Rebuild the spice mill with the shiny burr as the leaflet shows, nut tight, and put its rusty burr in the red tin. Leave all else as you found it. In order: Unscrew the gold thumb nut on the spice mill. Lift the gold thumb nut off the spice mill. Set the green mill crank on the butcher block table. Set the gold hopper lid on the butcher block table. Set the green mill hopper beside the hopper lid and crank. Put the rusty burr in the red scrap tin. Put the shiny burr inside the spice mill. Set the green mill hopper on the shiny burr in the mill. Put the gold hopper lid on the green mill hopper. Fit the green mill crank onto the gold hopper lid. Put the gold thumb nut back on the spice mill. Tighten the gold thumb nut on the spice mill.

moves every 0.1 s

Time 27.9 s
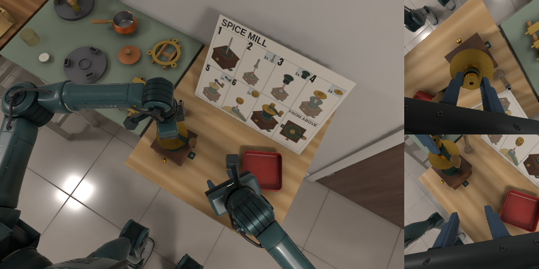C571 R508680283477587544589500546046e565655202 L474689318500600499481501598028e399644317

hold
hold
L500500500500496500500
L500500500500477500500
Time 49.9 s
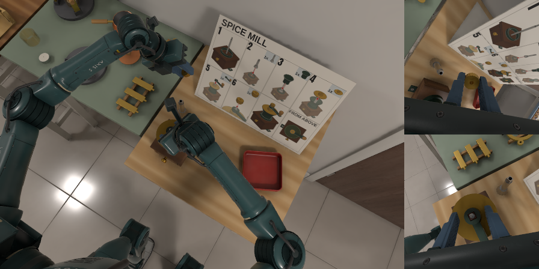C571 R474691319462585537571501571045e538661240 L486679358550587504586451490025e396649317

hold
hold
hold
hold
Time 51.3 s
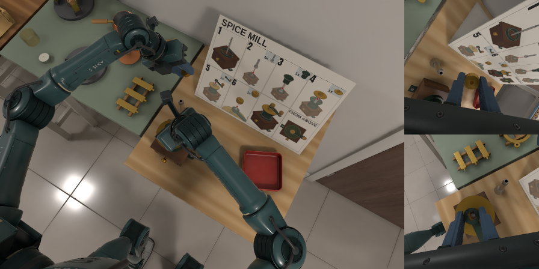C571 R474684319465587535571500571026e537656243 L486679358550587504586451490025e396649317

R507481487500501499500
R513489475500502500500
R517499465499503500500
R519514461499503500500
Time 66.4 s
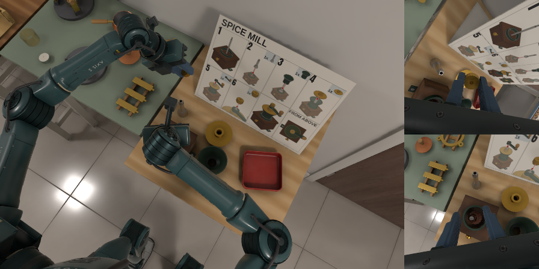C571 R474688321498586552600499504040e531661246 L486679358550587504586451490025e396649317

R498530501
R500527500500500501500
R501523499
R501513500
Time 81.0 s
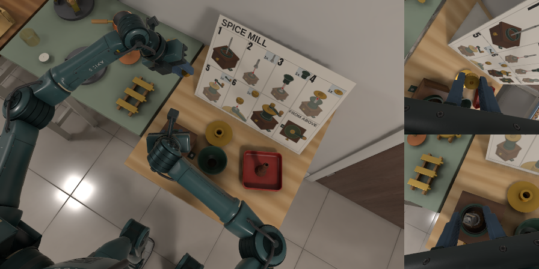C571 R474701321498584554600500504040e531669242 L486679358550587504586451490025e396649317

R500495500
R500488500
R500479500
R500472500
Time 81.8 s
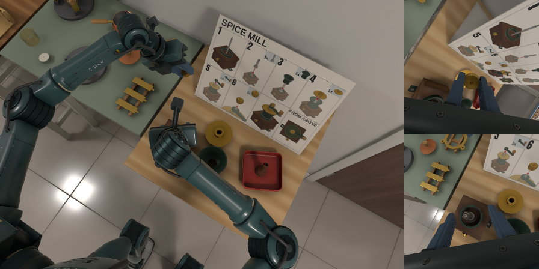C571 R480681318494585553599500511063e535661243 L486679358550587504586451490025e396649317

R542494477499492500540
R546506475499492499540
R542520477498491499533
R535533481498491500500
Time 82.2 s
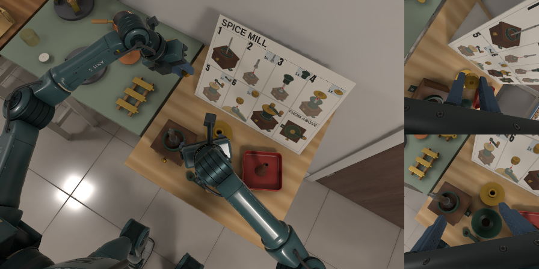C571 R497684309489586551598500522095e549663228 L486679358550587504586451490025e396649317

R525541486498492500500
R515544490498493500500
R507539495499494499500
R503530498499496499500
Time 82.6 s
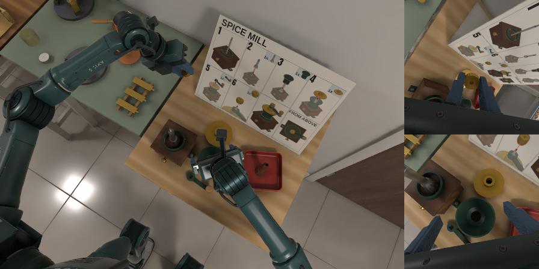C571 R504703304484587547594500533110e553671218 L486679358550587504586451490025e396649317

R501518499499498500500
hold
hold
hold
hold
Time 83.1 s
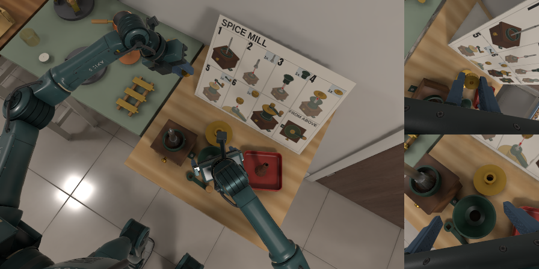C571 R505706304483587546594500534110e553673217 L486679358550587504586451490025e396649317

R499509501
R499518501501500500500
R499526500
R500526500
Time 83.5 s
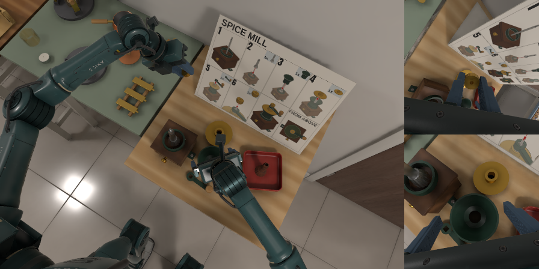C571 R504712304483587547594500534110e552676215 L486679358550587504586451490025e396649317

R500518500
hold
hold
R500500499500500500473
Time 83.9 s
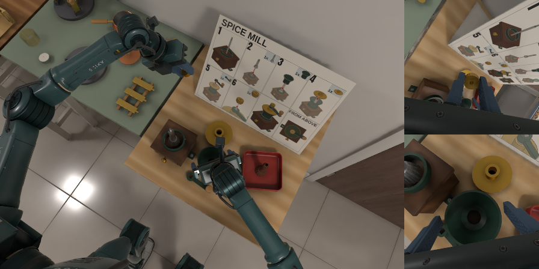C571 R504717304483587547594500534110e552678215 L486679358550587504586451490025e396649317

hold
R500500500
hold
hold
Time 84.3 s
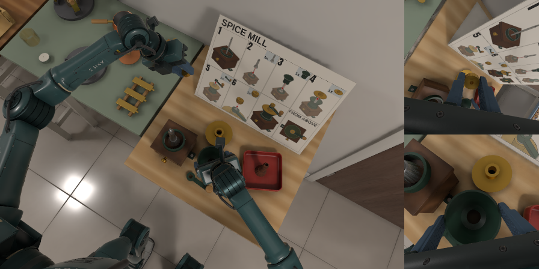C571 R504717304483587547594500534093e552678214 L486679358550587504586451490025e396649317

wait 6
R499500501
hold
hold
hold
R500485500
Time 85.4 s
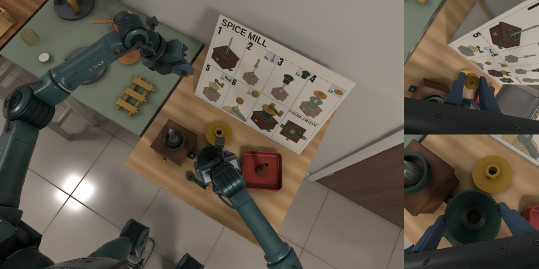C571 R504717304483587547594500534093e552678215 L486679358550587504586451490025e396649317

R500469500
R500455501
R498450500
R496446502
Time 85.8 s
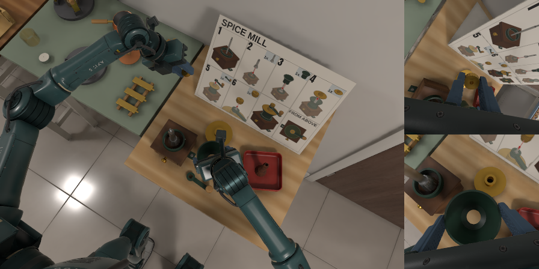C571 R504704304483587547594500534093e553671218 L486679358550587504586451490025e396649317

R493446504
R489448506
R484450508
R477454512
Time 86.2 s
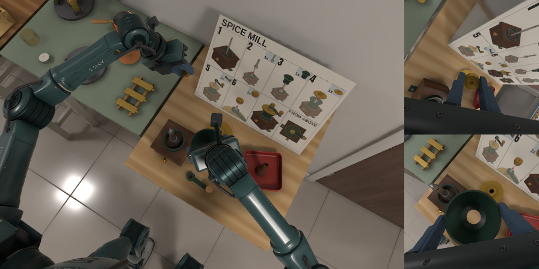C571 R499679307483587546594500534093e551660227 L486679358550587504587451490025e396649317

R471460516
R463471519
R459482521
R460495520
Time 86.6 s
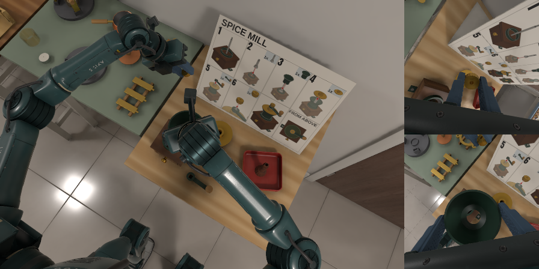C571 R487667313483587546594500534093e541651240 L486679358550587504587451490025e396649317

R466504518
R477511511
R489512505
R497509501
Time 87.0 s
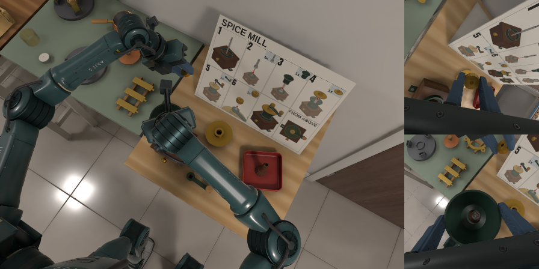C571 R474671320483587547594500534093e533652246 L486679358550587504586451490025e396649317

hold
hold
hold
R501513500
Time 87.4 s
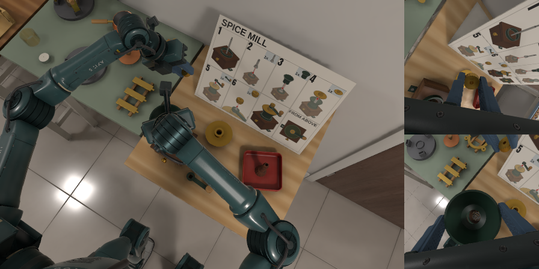C571 R474672320483587547594500534093e533652246 L486679358550587504586451490025e396649317

R501529500
R501542499
R501545499
R500541499
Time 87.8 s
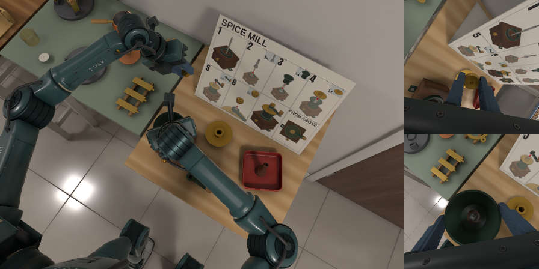C571 R474688320483587547594500534093e534661243 L486679358550587504586451490025e396649317

R499532499
R500520499
R500513499
R500508500
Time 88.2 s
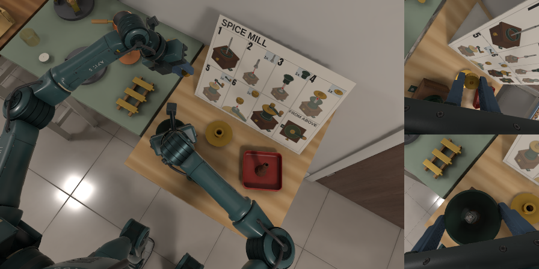C571 R474698320483587547594500534093e534666241 L486679358550587504586451490025e396649317

R500508499
R500504499
hold
hold
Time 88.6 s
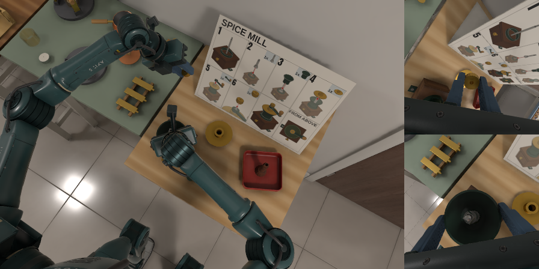C571 R474701320483587547594500534093e534667241 L486679358550587504586451490025e396649317

R500501500500500500517
hold
hold
R500500500
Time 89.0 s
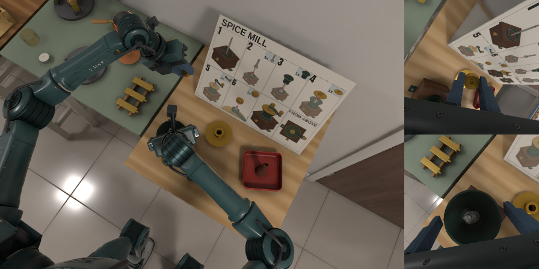C571 R474701320483587547594500534110e534667241 L486679358550587504586451490025e396649317

R500493500
R500481500
R503468501
R509459503500502500500
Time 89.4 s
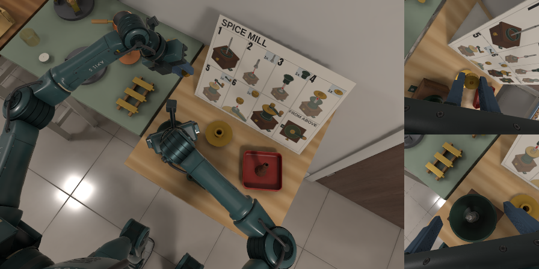C571 R475691320483587547594500534110e534664242 L486679358550587504586451490025e396649317

R521460506500503500460
R535470510501503500460
R546485513501504500460
R550500514501504500460
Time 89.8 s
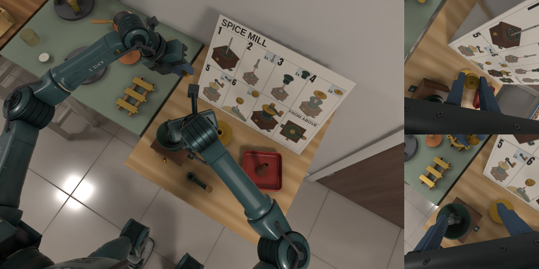C571 R488681324485586549596500530088e539657241 L486679358550587504586451490025e396649317

R549515514501504500462
R544529513500504500500
R535540510501504500500
R525549507501504500500
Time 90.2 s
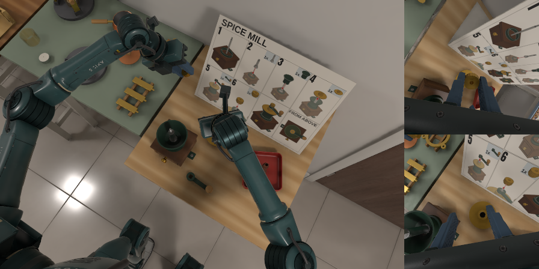C571 R507694330488586550597500523049e543661236 L486679358550587504586451490025e396649317

R516551504501503500500
R509549503501503500500
R505541501
R502530500
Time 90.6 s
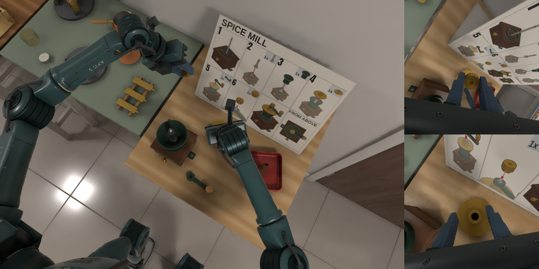C571 R511713331490585551598500520050e542670232 L486679358550587504587451490025e396649317

R500518500500501500500
hold
hold
R500500500
hold
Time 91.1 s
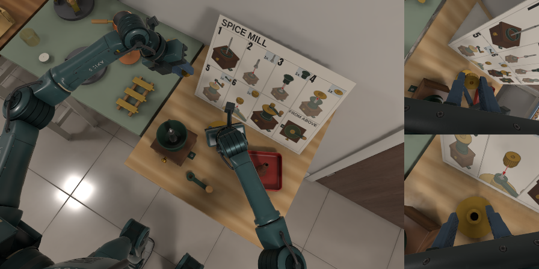C571 R511717331490585551598500519050e542672232 L486679358550587504586451490025e396649317

R500505500
R500513500
R500521501
R500524501
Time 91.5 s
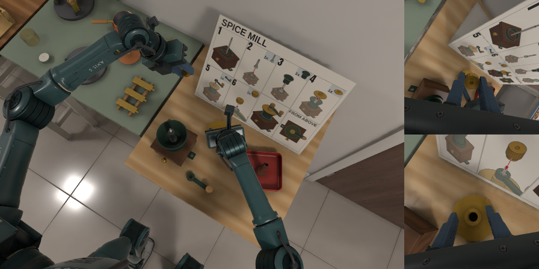C571 R511721331490585551598500519050e541674232 L486679358550587504586451490025e396649317

R499519500
R500510499
R500502500501500500500
hold
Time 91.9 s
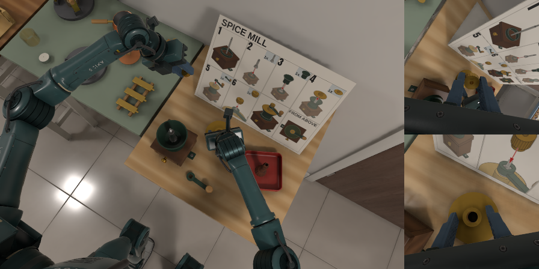C571 R511727331490585552598500519050e540677231 L486679358550587504586451490025e396649317

R500500500500500500471
hold
hold
hold
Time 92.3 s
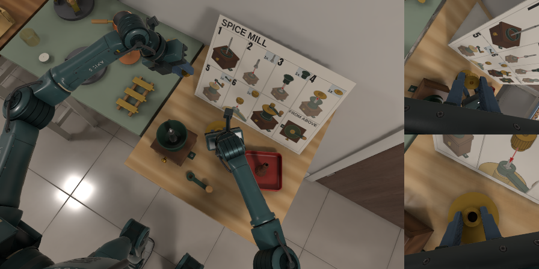C571 R511727331490585552598500519031e540677231 L486679358550587504586451490025e396649317

hold
hold
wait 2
R500485500
R500469500
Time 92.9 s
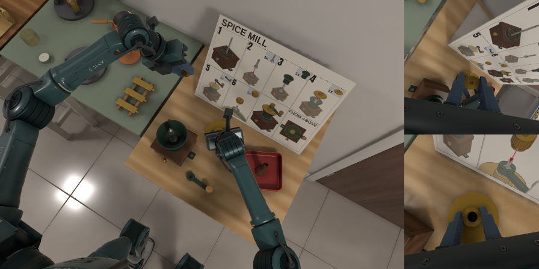C571 R511725331490585551598500519031e540676231 L486679358550587504587451490025e396649317

R500455500
R497450499
R495446498
R491446497
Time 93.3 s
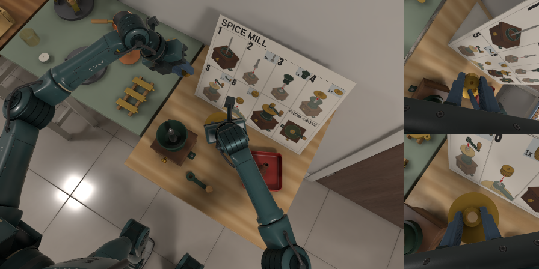C571 R510704330490585552598500519031e543667233 L486679358550587504586451490025e396649317

R486448496
R479450494
R470456492e493484512
R463463489
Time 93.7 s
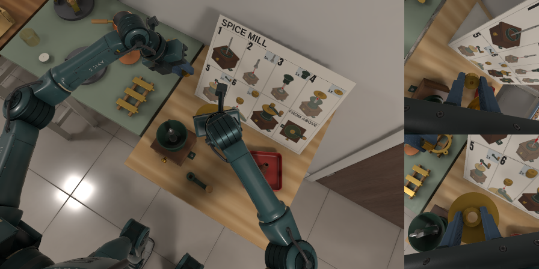C571 R501684328490585552598500519031e542659237 L486679358550587504587451490025e396649317

R456475487
R453485486
R453497486
R459505488
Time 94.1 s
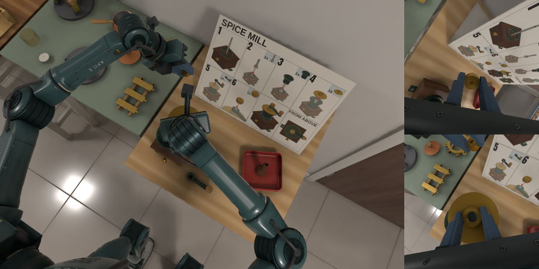C571 R482677322490585552598500519031e536656243 L486679358550587504587451490025e396649317

R472511492
R486513496
R495510498
hold
